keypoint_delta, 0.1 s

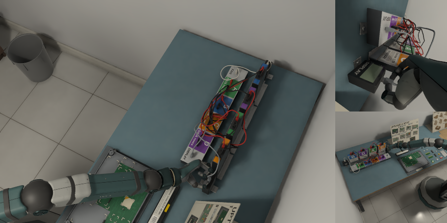R 58 1345 390, 80 49 -36, 42 -3 91, 4, tips 19 32 107, 18 59 108, 6 44 64. Base. Camera 1431, -7 89 45, 100 7 0

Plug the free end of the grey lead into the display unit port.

R500502500502500504498500496t500503498i501495497m500500500 B500500500
